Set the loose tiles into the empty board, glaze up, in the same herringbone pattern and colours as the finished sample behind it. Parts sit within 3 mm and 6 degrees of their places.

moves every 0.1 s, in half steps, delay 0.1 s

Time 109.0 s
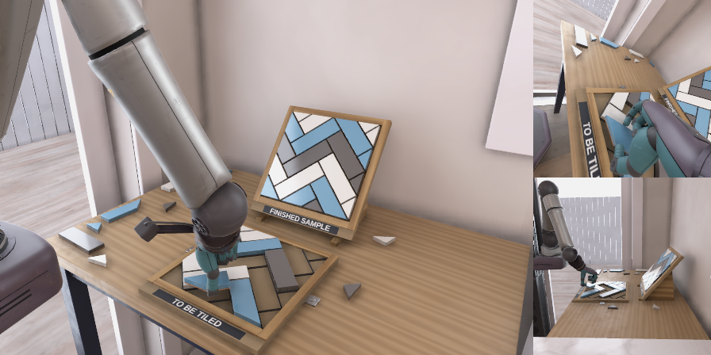C524 R473613399499600500480500598021t515522607i517570608m506545562r490543556l478542551e447482362

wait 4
R499500502
hold
hold
R497500500499500504500
R497504500499502509500
R498510499497502510500
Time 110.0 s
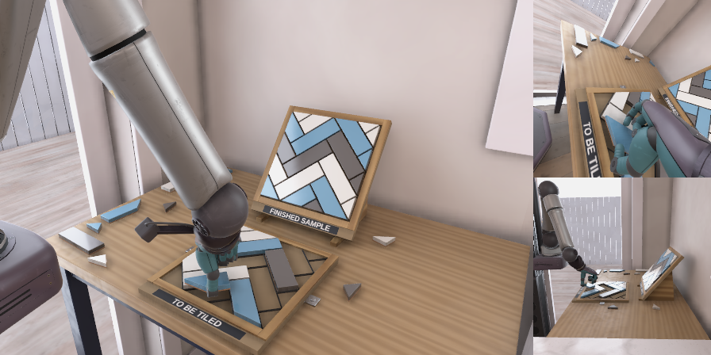C524 R473613399498600500480500598021t515522607i517570608m506545562r490543556l478542551e448482362

R498516499497502510500
R500518500e519516511
R497518500
R497512500
R498506499
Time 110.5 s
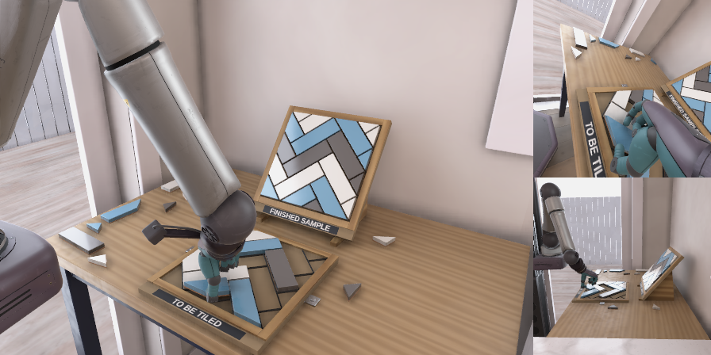C524 R473617399492600498481500598021t515522607i517570608m506545562r490543556l478542551e451486364

hold
Rt501506498
hold
hold
Rt500503499i501496499
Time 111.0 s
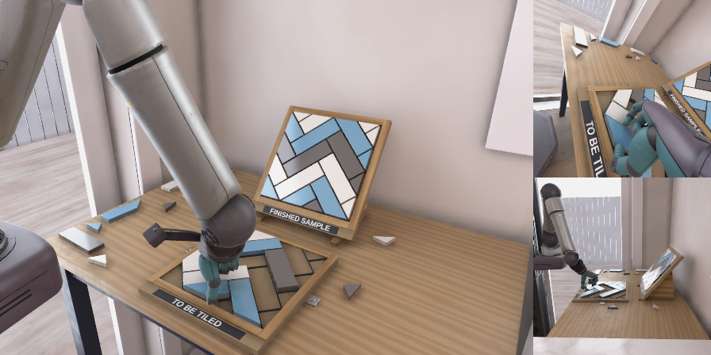C524 R473617399492600498481500598021t516522607i517570608m506545562r490543556l478542551e452486364

Rt499500500i500500501
Rt499498500i500502500
Rt497495500i499505499
Rt499494500i499507499m500499503r500499502l500499501
Rt500496500m500499507r500496503l500499504
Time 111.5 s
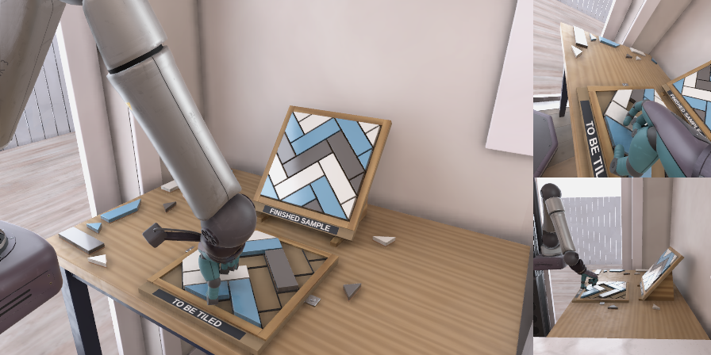C524 R473617399492600498481500598024t515520607i517572608m506545562r490543556l478542551e452486364

Rt502498500m500499509r500498506l500499503
Rt501500500r500499504l501499505
Rm500500505r500500503
Rr500501504l500500503
R499494502l500500502
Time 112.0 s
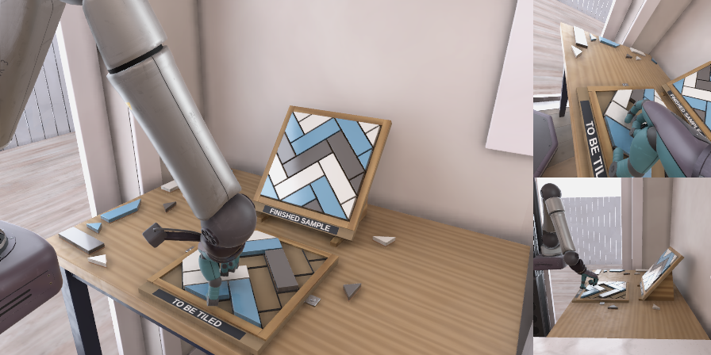C524 R473617399492600498481500598029t516516607i516578607m506543572r490540561l479540557e452486364

R497484505500498500500m500500501r500500502
R489474522500492500500r500500502
R477466545501486498500l501499501
R462468576501476498500r500500501
R449474606501466498500
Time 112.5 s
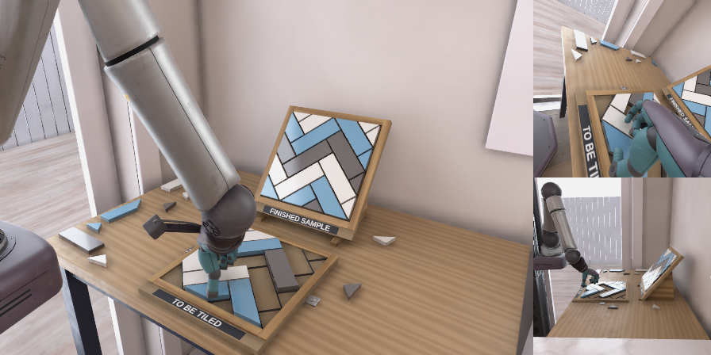C524 R472614402492600498478500598029t515516607i516578607m506543574r490541566l479540559e449484365

R439482626501458496500
R434490637501454496500
R430494642502454497500
R431496645502454497500
R431498645504454498500e496520591
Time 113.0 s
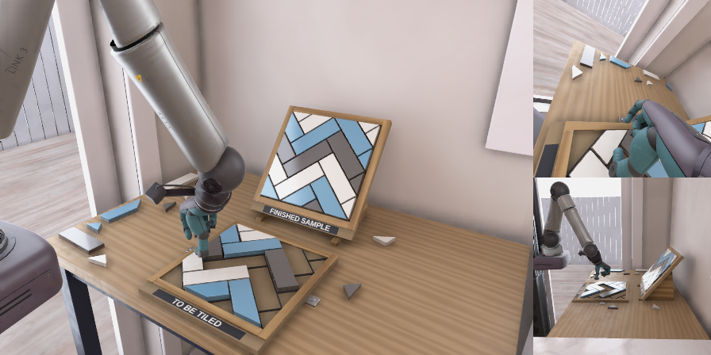C524 R461611427495600497452500588029t515516607i516578607m506543574r490541566l479539559e447483378

R431498645504452498500
R429498644504452498500
R429498644504452498500
R429500644504454498500
R432502643504454498500
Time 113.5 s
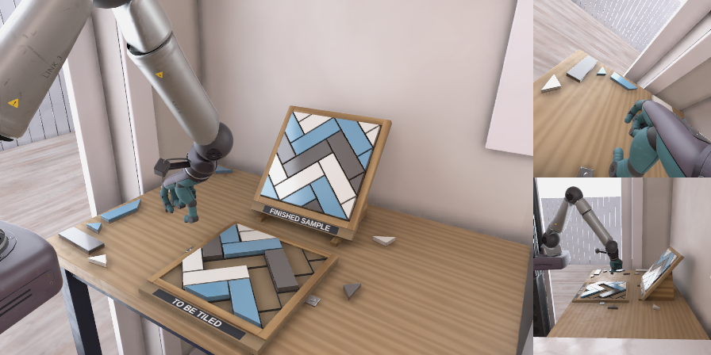C524 R447611456498600498426500567029t515516607i516578607m506543574r490541566l479539559e446488397

R434506637504456498500
R439512626504458498500
R449520602504466498500
R464524570504476498500
R479522539
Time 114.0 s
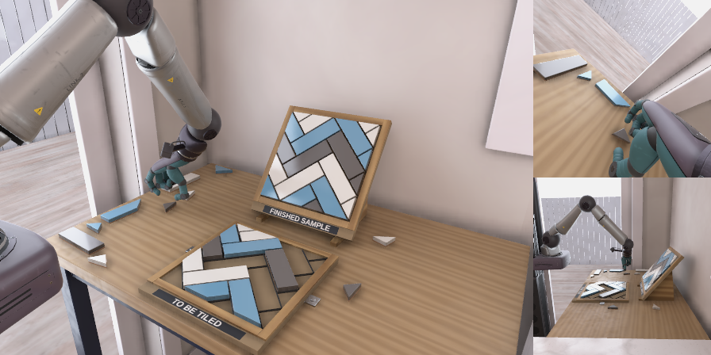C524 R434613485500600499408500540029t515516607i516578607m506543574r490541566l479539559e443500419

R492514519501494498500
hold
hold
hold
hold
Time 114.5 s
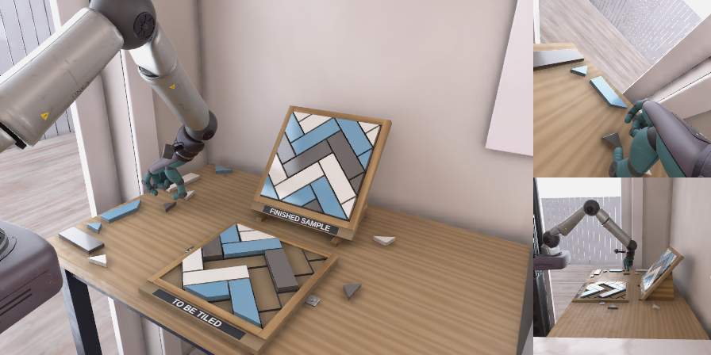C524 R433616489500600500407500537029t515516607i516578607m506543574r490541566l479539559e443503421

hold
hold
R501498496
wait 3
R500514497t501503499i501495500
R500528497t501504499
R498534499t501506499i501495500
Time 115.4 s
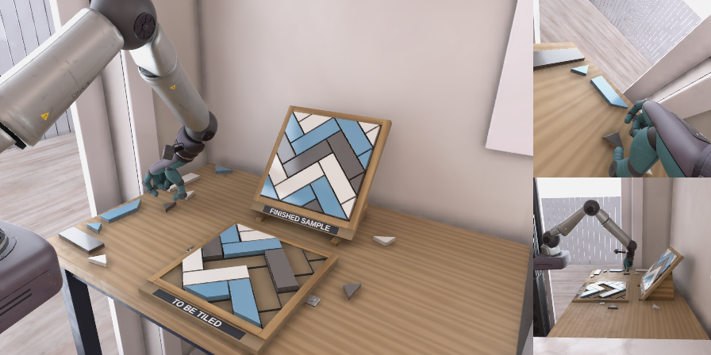C524 R433617489500600500407500537027t516517607i516575608m506543574r490541566l479539559e443503421

R500530500t500503500i500499500e502520514
Rt501502500i500499500
R500510497t500499500i500498499
Rt500501500i500499500
Ri500498500
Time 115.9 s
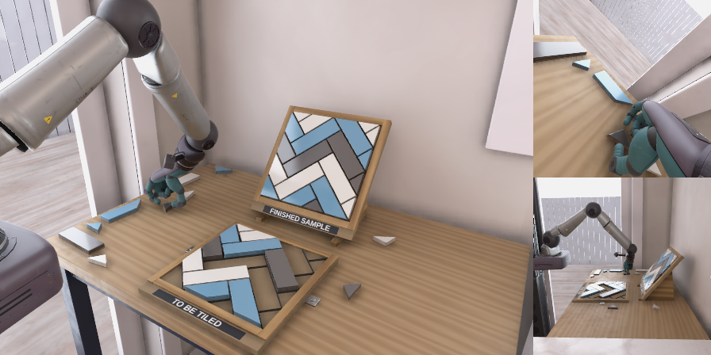C524 R433621489500600500407500537021t517521606i517571607m506543574r490541566l479539559e444506423

Rt500501500i500501500
Ri500501500
Rt501504500i501495500
Ri501496500
Rt500504500i500495500
Rt500503500i500496500
Ri500496500
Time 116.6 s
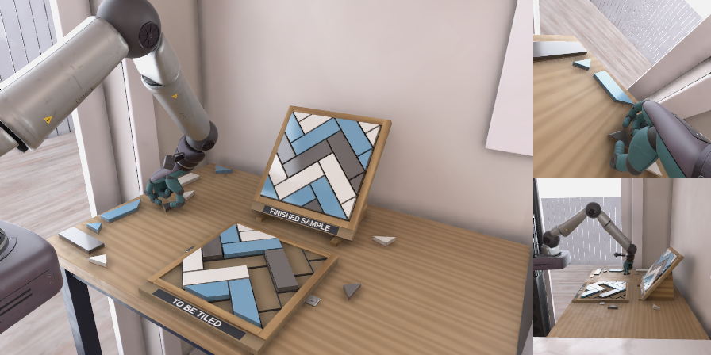C524 R433622489500600500407500537014t517526606i518567607m506543574r490541566l479539559e444506423

Rt500497500i501496500
Ri501495500
Rt500501499i500499499m500500499
Rt501505499i500499499m500500497r500500497l500500498
Ri500499499
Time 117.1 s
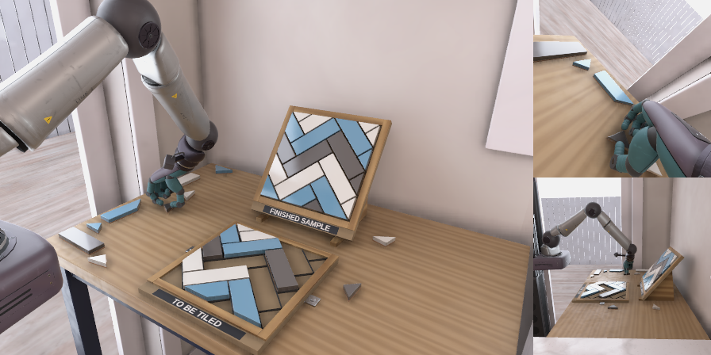C524 R433622489500600500407500537012t517525606i518561607m506543574r490541566l479539559e444506423

R501496498t500503499m500500497r500500497l500500497
R501492498m500500497r500500497
R501484498m500500497r500500497l501501498
R500472497m500500497l500501498
R501464491500504500500
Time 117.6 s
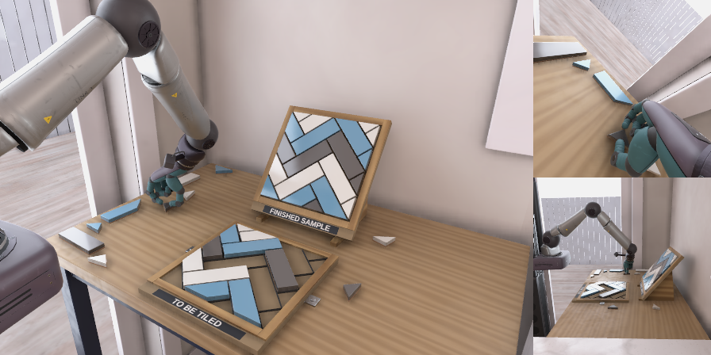C524 R433620489500600500407500537011t518528607i518564608m506544569r490541561l479539556e443505422

R507458480500510500500m500501498r500501498l500501498
R516458464500518500500
R524462449500526500500
R533470433500534500500
R540478420500542500500
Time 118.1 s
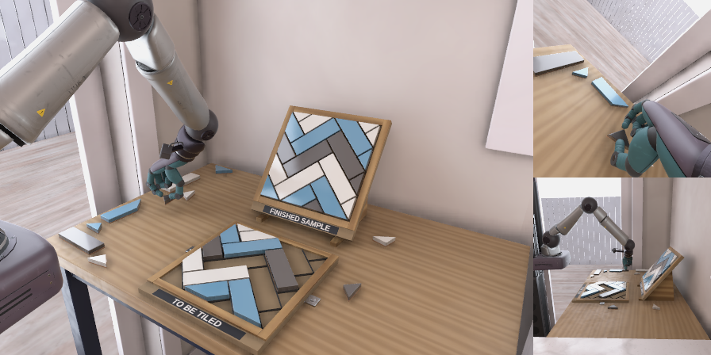C524 R435613483501600500411501546011t518528607i518564608m506545566r490541559l479541553e443496414

R546484408500548500500
R551488398500554500500
R556492388500558500500e507454411
R560496378500564500500e504456405
R564498369500568500500
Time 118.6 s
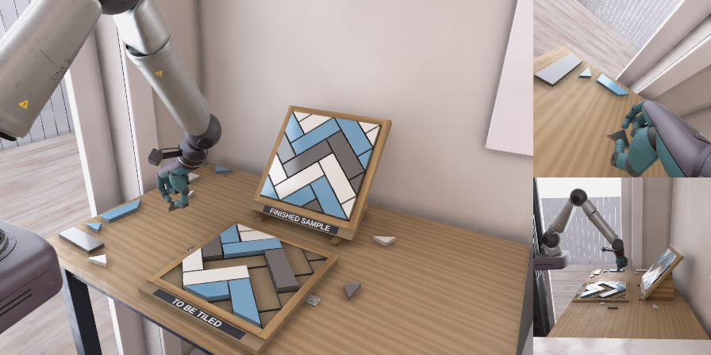C524 R444610466500600500430500571011t518528607i518564608m506545566r490541559l479541553e445488400

R569500360500572500500
R569500355500576500500
R572500352500578500500
R572500352498578499500
R572500352498578499500e480480397
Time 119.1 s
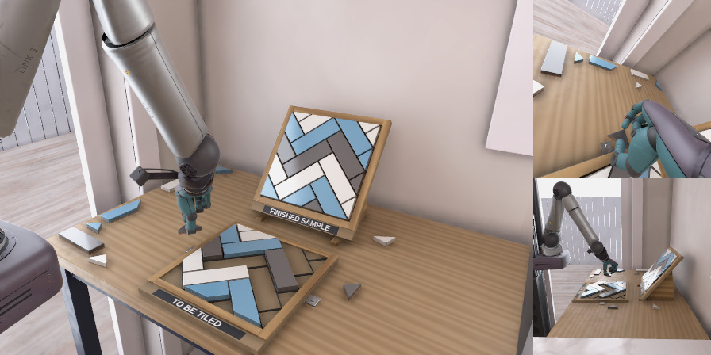C524 R458610439500600501473499596011t518528607i518564608m506545566r490541559l479541553e446481377

R570500354497576500500
R572500352500576500500
R568502357500574500500t499501499
R565508365500572500500
R554512386498560499500
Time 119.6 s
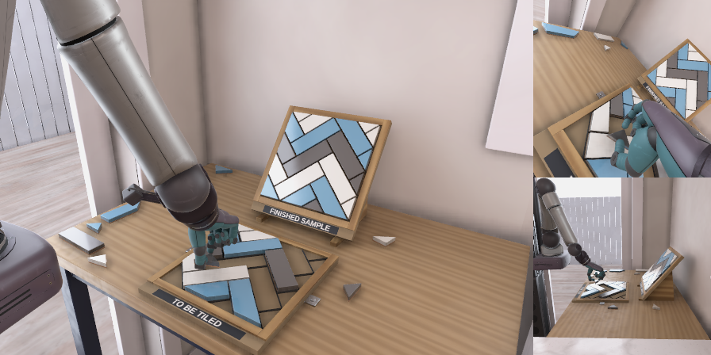C524 R473610409500600500527500596011t517528607i518564608m506545566r490541559l479541553e441478358

R539516415498544499500
R523516447498528499500
R511510474
hold
hold
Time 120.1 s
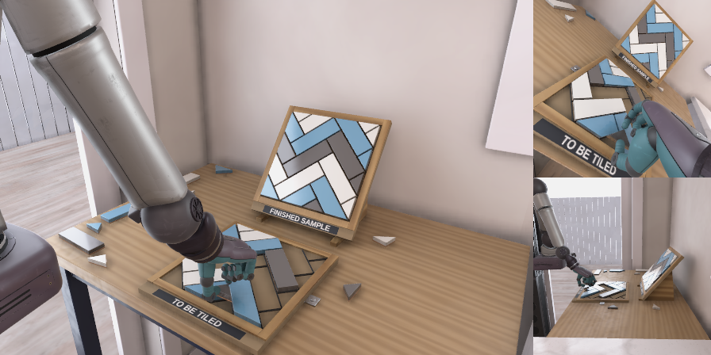C524 R480613393500600500554500584011t517528607i518564608m506545566r490541559l479541553e441480349

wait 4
R499500502
hold
hold
hold
R497508500
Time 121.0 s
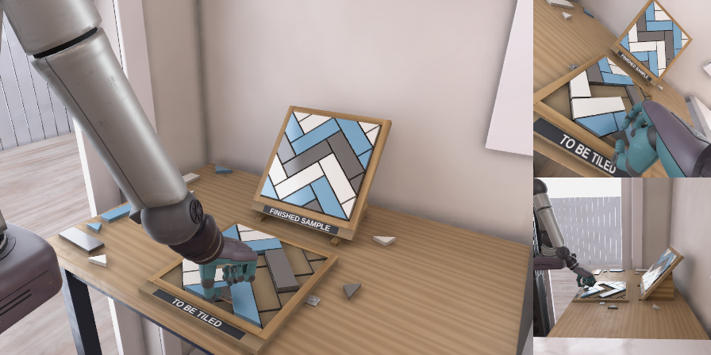C524 R481613393500600500555500583011t517528607i518564608m506545566r490541559l479541553e441480349

R497518500502502501500
R497524500
R497524500
R498516499
hold
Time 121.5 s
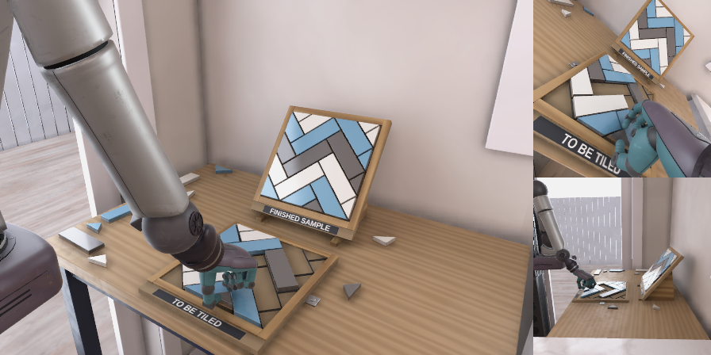C524 R480617393500600500556500583011t517528607i518564608m506545566r490541559l479541553e445483349

hold
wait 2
Ri500498499
R499498502t499500500i500499500
Rt500498500i500502500
Rt500495501i500505500
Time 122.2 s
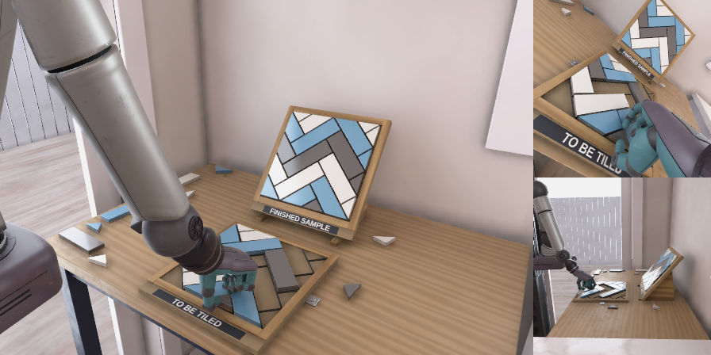C524 R481617393500600500556500583011t516528607i518564608m506545566r490541559l479541553e445483349

Rt500494501i499508500m500500502r500500502l500500502
Rt500496500m500499505r500499504l500500503
Rm500500505r500499504
Rt500500499m500499505r500499505
Rm500500503r500500502l500500502
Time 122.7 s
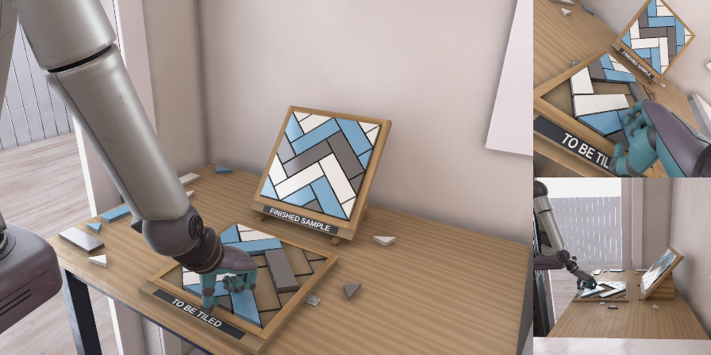C524 R481617393500600500556500583021t517522607i517572608m506544571r491540563l479541556e445483349

Rm500500502r500500502
R499494502m500500501
R498484503500498500500r499500501l500499501
R490474520500490500500l500498502
R481468548500476500500r500500501l500499501
R469468584500460500500
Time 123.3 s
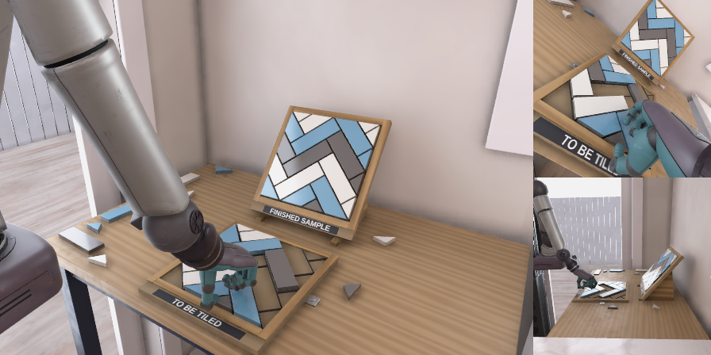C524 R480615395500600500553500585021t517522606i517572608m506543574r490540566l478539559e443481350

R459474619500444500500l501500500
R450482642500432500500
R445490655500426500500
R443494658500424500500
R442498660500424500500
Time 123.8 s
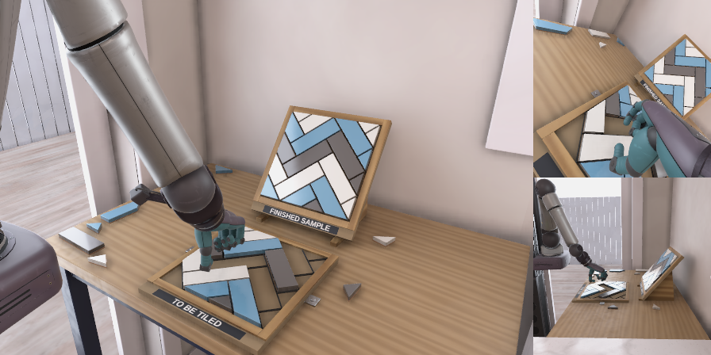C524 R472610420500600500515500599021t517522606i517572608m506543574r490540566l479539559e445480365

R440498659500422500500
R440498659500422500500
R440498659500422500500
R440500659500424500500
R440500659500424500500
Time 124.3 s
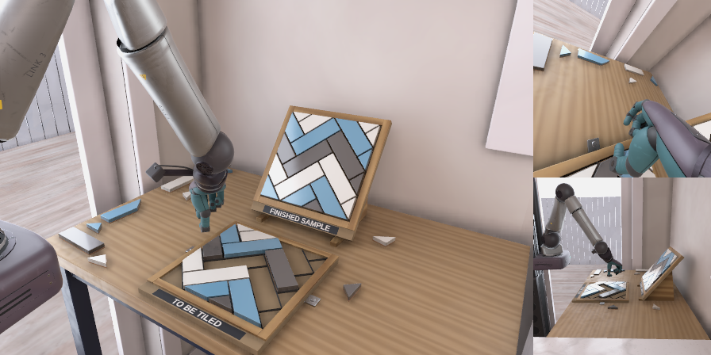C524 R462610449500600500466500594021t517522606i517572608m506543574r490540566l479539559e448485385

R442498660500424500500e493560630
R443500658501422498500e488570629
R442500660503422500500e485584632
R443506651500426500500
R448512642500432500500
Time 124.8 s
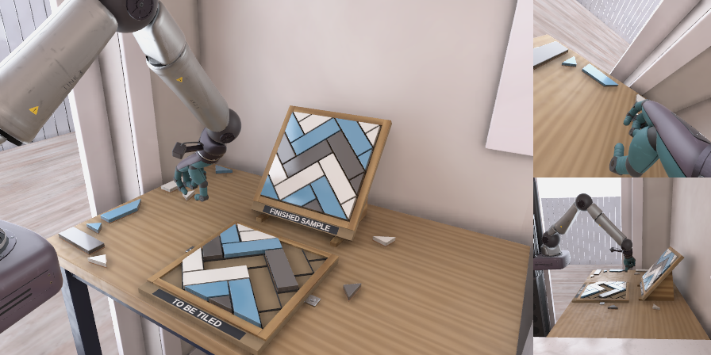C524 R450611485500600500419500559021t517522606i517572608m506543574r490540566l479539559e446501416

R456520616501444498500
R469524584503460500500
R482522549503476500500
R491514523
hold
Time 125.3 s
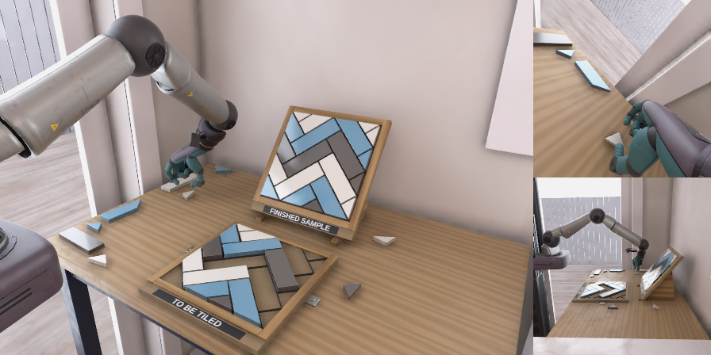C524 R443614505500600500405500531021t517522606i517572608m506543574r490540566l479539559e443516430

R499502502500498500500
hold
hold
hold
hold
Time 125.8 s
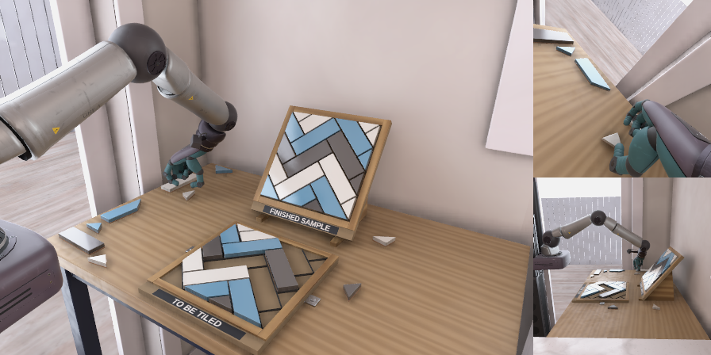C524 R442616506500600500404500528021t517522606i517572608m506543574r490540566l479539559e443518431

hold
R501496496
hold
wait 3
R501508498
R501516498
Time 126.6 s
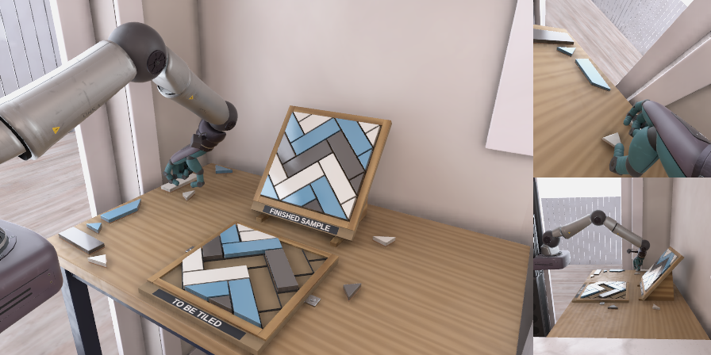C524 R442615506500600500404500528021t517522606i517572608m506543574r490540566l479539559e443517431

R501526498
R501528498
R501524498
R500518497
hold
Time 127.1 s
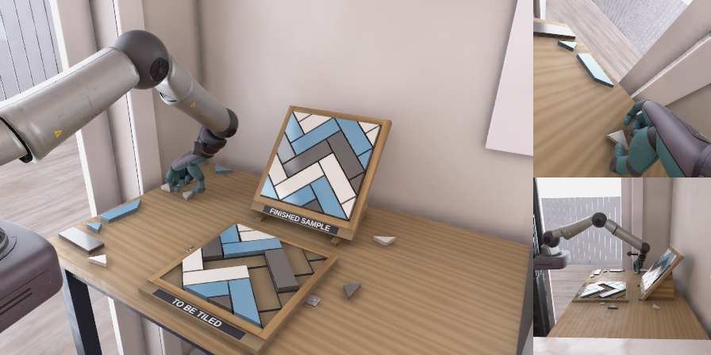C524 R443621506500600500404500528021t517522606i517572608m506543574r490540566l479539559e444521432

R500504497
hold
hold
hold
Rt501505500i501495500
hold
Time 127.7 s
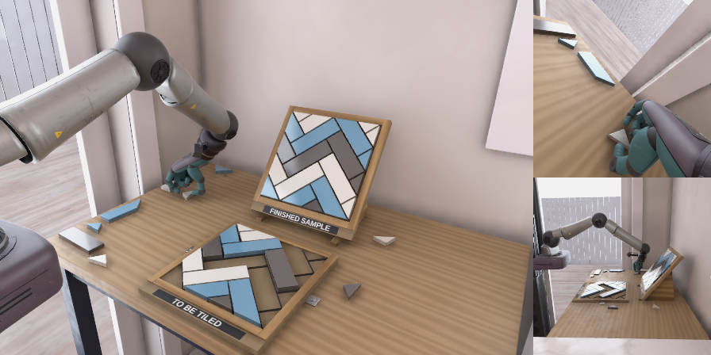C524 R443621506500600500404500528020t517522606i517572608m506543574r490540566l479539559e444521432

Ri501495500
Rt500502500i500495500
Ri500495500
Rt500502500i500495500
Rt500503500i501495500
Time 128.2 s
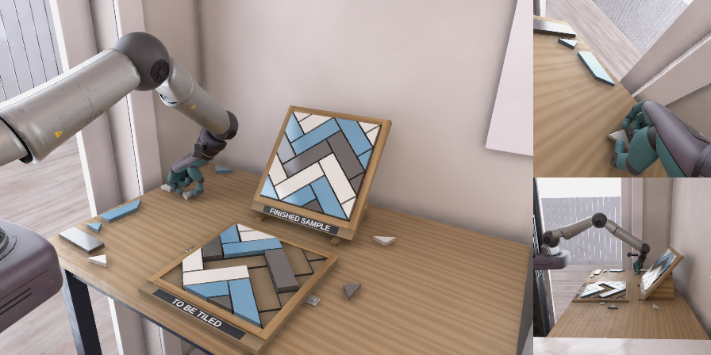C524 R443621506500600500404500528011t517527607i518563609m506543574r490540566l479539559e444521432

Rt500500499i500498499
Rt500502498i501497497m500500498r500500497l500500498
R501494498m500500497
R501486498t500504499i501495498m500500497r500500497l500500497
R501476498m500500497r500500497
R501468496m500500497r500500497l500500498
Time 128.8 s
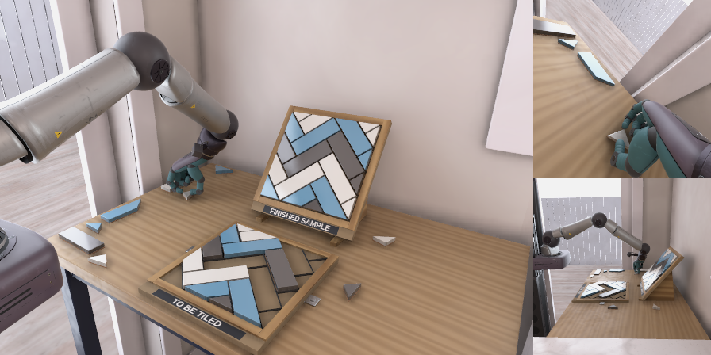C524 R443621506500600500404500528011t517528607i518564608m506543571r490540563l479539557e444521432

R509460487
R519458477500502500500m500500497r500501498l500501498
R535460461500504500500
R546466449500506500500
R561474435500506500500
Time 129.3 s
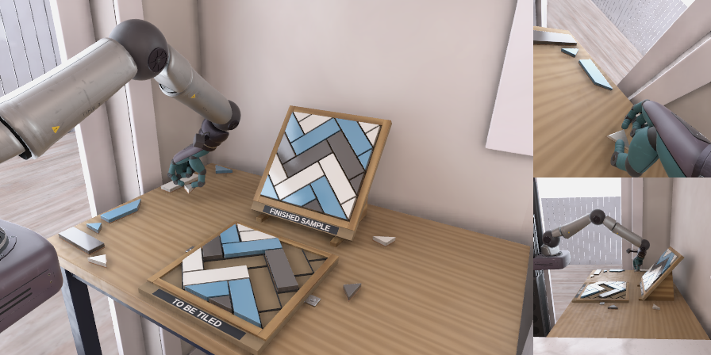C524 R445614503500600500404500529011t517528607i518563608m506544567r491541560l479540554e445515429

R571482425500508500500
R581488415500508500500
R589492406500510500500e533478447
R598494398500510500500
R604496390500512500500
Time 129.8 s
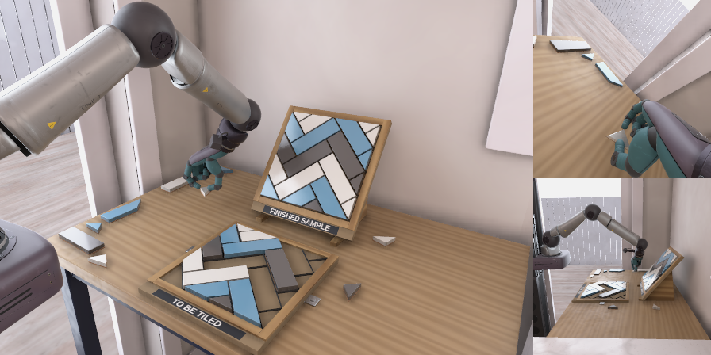C524 R460610488500600500406500534010t517528607i518563608m506544566r491541560l479540554e451509418

R611498383500512500500
R616498376500512500500m500501500r499501499
R618500373499512502500
R620498374499512502500
R620500374498512499500
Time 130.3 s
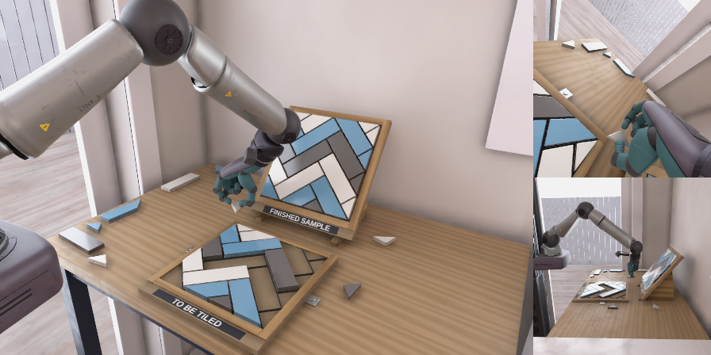C524 R482610465500600501409500542011t517528607i518564608m506544566r490542559l478540554e459507405

R620500374498512499500
R619500371498512499500e538530444
R618500373500514500500e540540445
R612504381500512500500
R601506393500512500500
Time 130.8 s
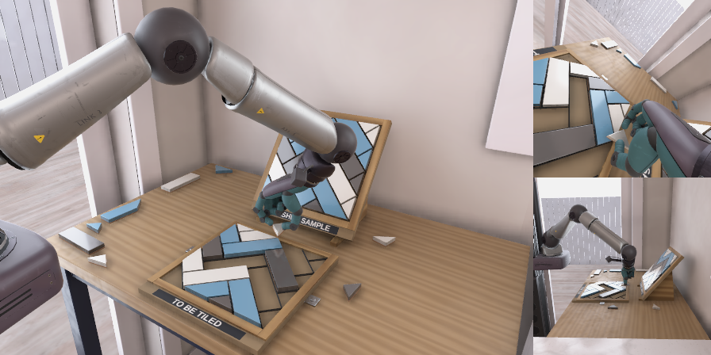C524 R509610437500600500414500551011t517528607i518564608m506544566r490542559l478540554e469514390

R578512415
R553514440498506499500
R529512467
hold
hold
